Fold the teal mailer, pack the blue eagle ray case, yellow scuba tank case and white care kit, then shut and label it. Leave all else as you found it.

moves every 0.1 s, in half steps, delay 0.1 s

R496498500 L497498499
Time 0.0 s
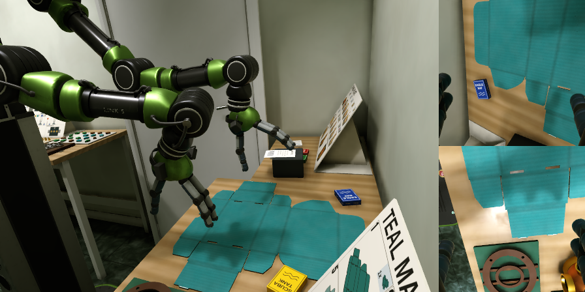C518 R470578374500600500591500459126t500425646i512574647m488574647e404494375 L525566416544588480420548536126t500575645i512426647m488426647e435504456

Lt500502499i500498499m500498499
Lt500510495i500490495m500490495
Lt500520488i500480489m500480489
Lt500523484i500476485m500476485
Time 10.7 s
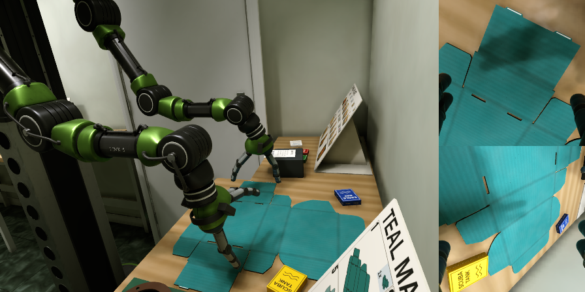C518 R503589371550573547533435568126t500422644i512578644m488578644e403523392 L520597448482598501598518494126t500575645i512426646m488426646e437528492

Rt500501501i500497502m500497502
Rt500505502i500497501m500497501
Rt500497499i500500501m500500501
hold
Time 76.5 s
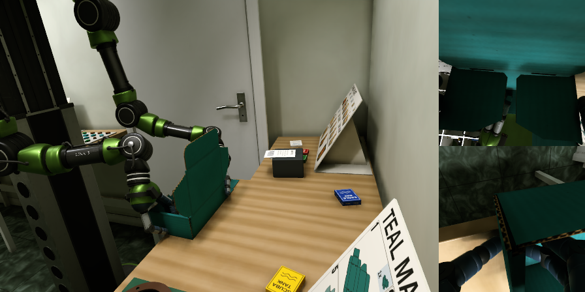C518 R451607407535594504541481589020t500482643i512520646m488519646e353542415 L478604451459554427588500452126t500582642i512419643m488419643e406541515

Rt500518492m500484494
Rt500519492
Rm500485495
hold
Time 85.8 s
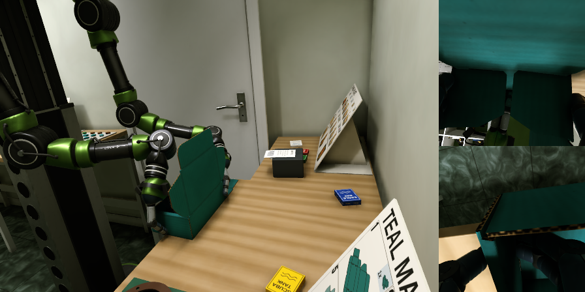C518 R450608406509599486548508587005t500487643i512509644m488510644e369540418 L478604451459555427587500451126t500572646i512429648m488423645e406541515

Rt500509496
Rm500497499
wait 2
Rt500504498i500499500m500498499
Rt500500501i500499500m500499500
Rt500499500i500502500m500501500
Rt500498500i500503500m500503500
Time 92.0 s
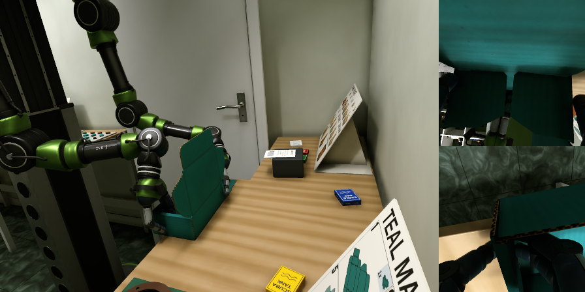C518 R450605405517599497546495589003t500487643i512506646m488508646e364541416 L477604451459554427587500452126t500578644i512430648m488420644e406541515

Li500495498
hold
Li500498499
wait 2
Rt500513496i500491496m500488495 L502502504t500504497i500495497m500496497
Rt500511496i500492496m500489495 L503504510t500503498i500496498m500497498
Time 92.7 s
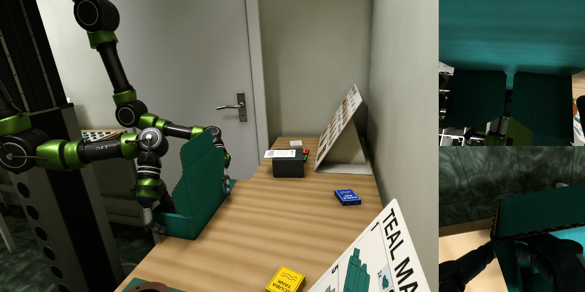C518 R450605405517599497546495589003t500487643i512506646m488508646e364541416 L477604451459554426588500452126t500581642i512421644m488420643e406541515

Rt500510497i500493497m500490496 L504504513t500508494i500491494m500492494
Rm500491497 L506500517502500499500t500504497i500496497m500497497
R496514500503500496500t500510497i500494498 L512490530t500507495i500493495m500493495
R496512500503500492500t500509497 L520478546501500497500t500504498i500497498m500496498
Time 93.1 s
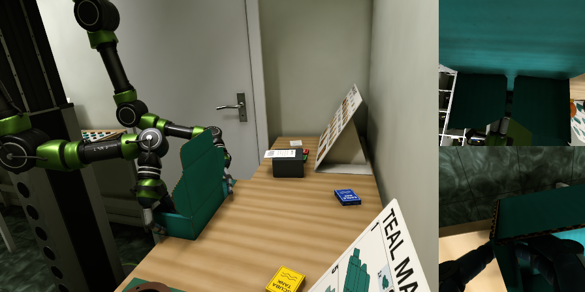C518 R450606405517599497546495589004t500486644i512506645m488508646e363541416 L478605454460555427588500452126t500588638i512414639m488414639e407541515

R493510499503500487500 L531460558500504491500i500498498
R493510499502500486500m500492496 L539446561499510480500t500496502i500503502m500503502
R493510499502498486500i500494498 L546430544499520458500t500495503i500504503
R493508499503498487500 L549420523500530440500t500494504i500503502m500505503
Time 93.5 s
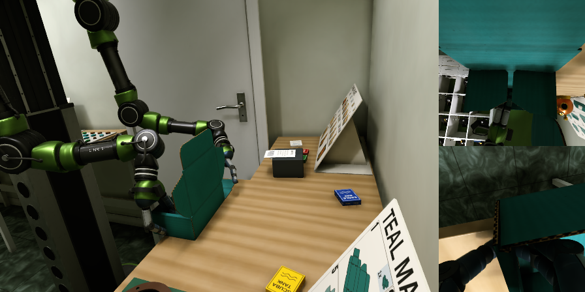C518 R450606405523597498546491589004t500486644i512507645m488509647e360541416 L483599462461557427587496450126t500590636i512412637m488411637e408541516

R493508499502500490500t500508498m500491497 L548414508500536427500t500496503i500505504m500505504
L543414501500538422500t500496503i500505503
L536416500500540422500t500495503i500506503m500505503
L527422500500540422500t500495504i500506504m500507504
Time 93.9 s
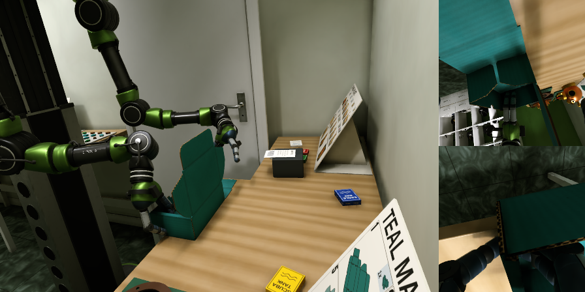C518 R450606405529596499545488589004t500487644i512507646m488509647e356542415 L493584465475571435563461433126t500583641i512418642m488417641e410541516

L517428498498540423500t500495503i500504503
L505436497498542423500t500493503i500507504m500508504
L492444497501542424500t500491502i500507503m500505503
L482452495501542424500t500494501i500510502m500508502
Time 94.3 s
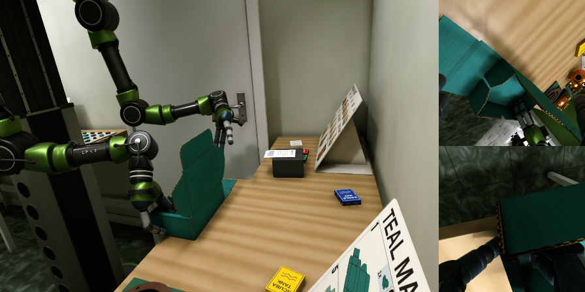C518 R450606405529596499545488589004t500487644i512507646m488509647e356542415 L496572465495578438522440423126t500576645i512424646m488424646e408541516

L471462492501542426500t500495500i500505500m500509500
L463472489501544426500t500495500i500507500m500508500
L457478485503544425500t500495500
L452486484503546425500t500492500i500508500m500504500
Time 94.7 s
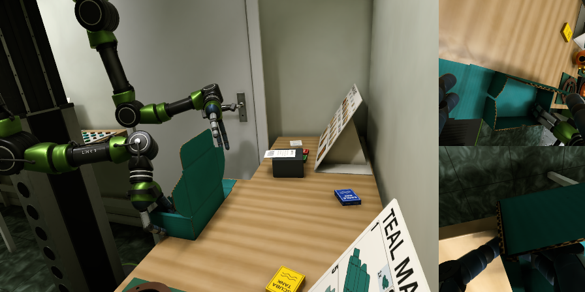C518 R450606405529596499545488589004t500487644i512507646m488509647e356542415 L493566464513578438480441422119t500569646i512432647m488434647e403542516

L448490481503546425500t500495500i500504500m500504500
L447496477504546427500t500493500i500507500m500508500
L447500473504546427500i500504500m500504500
L446504471504548427500t500492500i500507500m500507500
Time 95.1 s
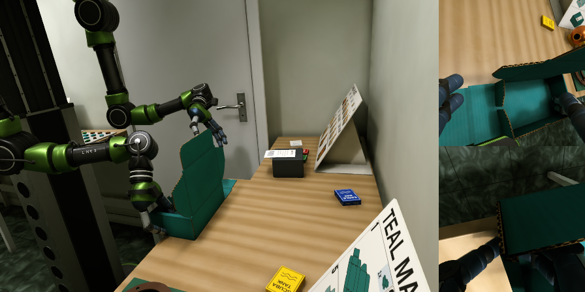C518 R450606405529596499545488589004t500487644i512507646m488509647e356542415 L485564461529569434438462432105t500561646i512440647m488440647e394542517

L447508466504550427500t500499500i500500499m500501500
L448512463503552429500t500496500i500503500m500504500
L455516458504552431500t500495500i500506500m500506500
L458520456504554431500t500489500i500512500m500511500
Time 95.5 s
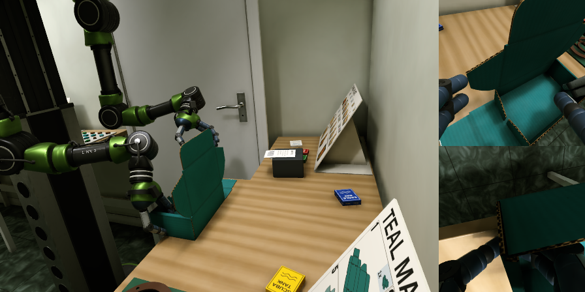C518 R450606405529596499545488589004t500487644i512507646m488509647e356542415 L477565455537557426411497454095t500556646i512444647m488444647e387541518

L464524453503556434500t500489500i500511500m500512500
L469526451503558434500t500498500i500501500m500501500
L473528449504560436500t500494500i500504500m500504500
L476528447504560436500t500493500i500507500m500507500
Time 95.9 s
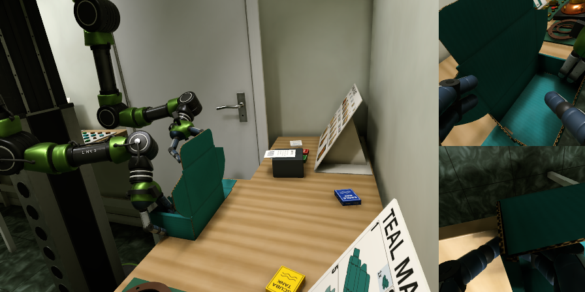C518 R450606405529596499545488589004t500487644i512507646m488509647e356542415 L470569447531544416408535484074t500546646i512455647m488455647e386541519

L479528443505560437500t500489500i500512500m500512500
L483530442505562437500t500498500i500501500m500501500
L486528440508562438500t500494499i500504499m500504499
L492528437508562438500t500493500i500507500m500507500
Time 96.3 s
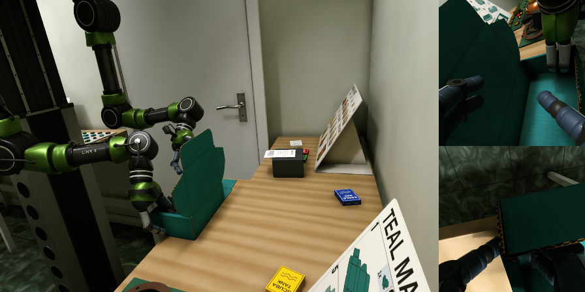C518 R450606405529596499545488589004t500487644i512507646m488509647e356542415 L466575436512537408432571519060t500538646i512461647m488461647e393542518

L494526434508562438500t500489500i500512500m500512500
L497524430508562438500i500512500m500512500
L498520428509562440500t500495500i500510500m500506500
L501516426509562440500t500495500i500505500m500505500
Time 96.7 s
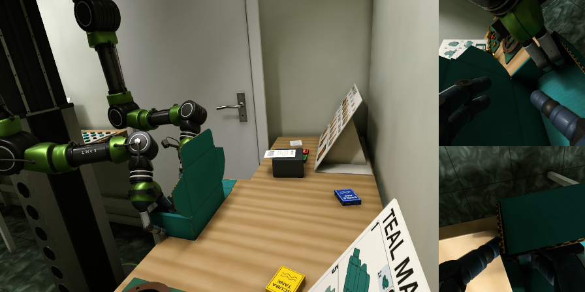C518 R450606405529596499545488589004t500487644i512507646m488509647e356542415 L465579425492540409473587541038t500528646i512473647m488473647e402542512

L503512429508558445500t500495500i500505500m500505500
L503510434508550452500t500495500i500505500m500505500
L500508442507540461500t500495500i500505500m500505500
L495506445506530471500t500498500i500501500m500501500
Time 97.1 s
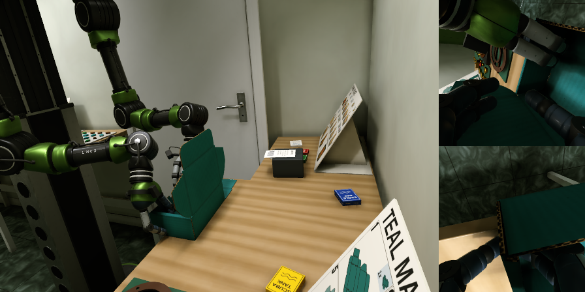C518 R450606405529596499545488589004t500487644i512507646m488509647e356542415 L465582414477548415512588547028t500523646i512479647m488478647e408540507

L484510441504518480500t500495498i500504499m500504499
L476516438t500498500i500501500m500501500
L477520449t500496499i500503499m500503499
L485522465t500501501i500500501m500501501
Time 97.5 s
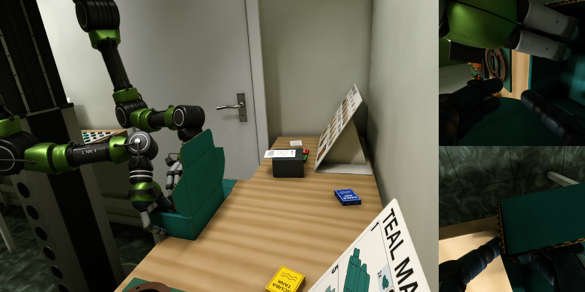C518 R450606405529596499545488589004t500487644i512507646m488509647e356542415 L463584403473554420531583546019t500518645i512482646m488481646e412539500

L492516484500500500500m500501500
hold
hold
hold
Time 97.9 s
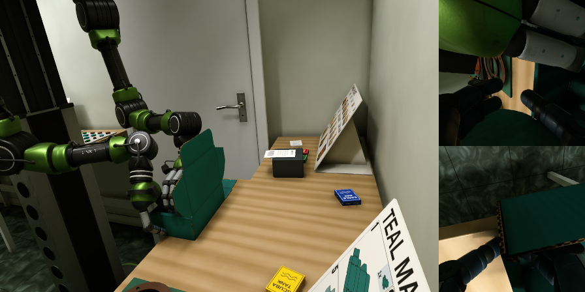C518 R450606405529596499545488589004t500487644i512507646m488509647e356542415 L461587400473554421531583546020t500519646i512482647m488482646e412539499

hold
hold
L498498501
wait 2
Ri500492497m500489496 L498508501
L498516501
L498524501
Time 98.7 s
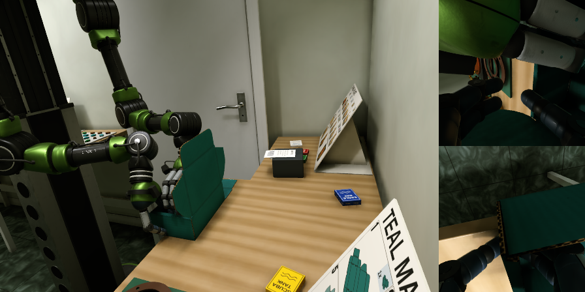C518 R450606405529596499545487589004t500487644i512507646m488509647e356542415 L461588400473554420531583546019t500519646i512482647m488482646e412539499

L498526501
L497530499t500505501
L497532499t500509503
L496528500t500513504
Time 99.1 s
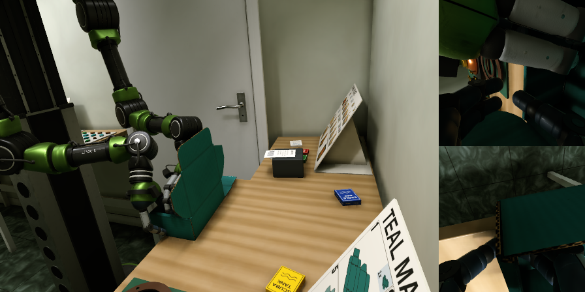C518 R450606405529596499545488589004t500486644i512507646m488509647e356542415 L461591400473554420531583545009t500508641i512482647m488482646e412539499

Lt500517506
Lt500523508
Lt500527509
Lt500530509
Lt500533509
Lt500535509
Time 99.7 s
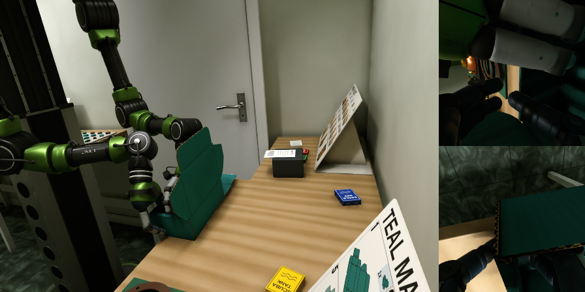C518 R450606405529596499545488589004t500486645i512507646m488508647e356542415 L461591399473553420531584545006t500505640i512482647m488482646e412538498

R500500500500500500500 Lt500538509
Lt500540508
Lt500541508
Lt500543507
